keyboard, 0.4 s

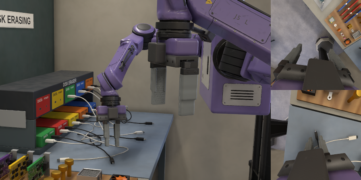R -69 365 1164, 6 96 -27, -97 0 -23, 23. L 72 131 675, 0 100 0, -42 0 91, 94. Base. Camera 1292, 0 16 99, 100 -2 0

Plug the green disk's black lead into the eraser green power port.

R> a1 f8 s1
